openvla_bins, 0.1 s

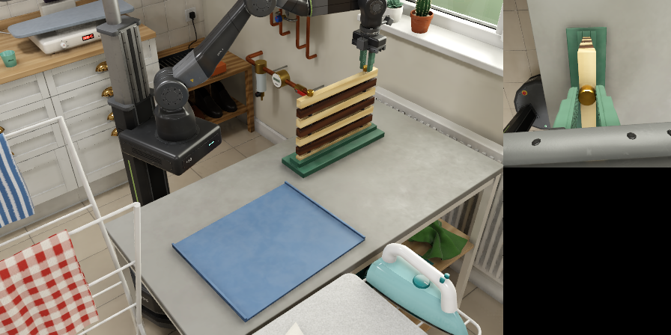R 402 -355 1847, 4 80 60, 64 44 -63, 21. Base. Camera 1146, -4 -80 -60

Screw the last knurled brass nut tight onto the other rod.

128 128 127 128 137 135 84 128 128 128
